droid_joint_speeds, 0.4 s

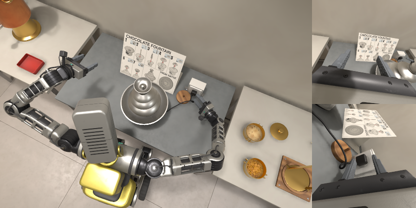R joints 92 68 -128 72 -147 -54 -26, 552 -352 94, 64 76 -10, 23 -7 97, 47. L joints 142 72 -94 120 91 -70 -141, 435 247 420, 85 -24 -47, -27 -96 0, 78. Torso joints 225. Base. Camera 4 -233 1263, 34 10 -93, 30 -95 1

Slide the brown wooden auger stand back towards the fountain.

[0.17, 0.28, 0.03, 0.69, 0.23, 0.87, 0.20, 0.60, 0.00, 0.00, 0.00, 0.00, 0.00, 0.00, 0.00, 0.29, 0.000, 0.000, 0.000, 0.000]
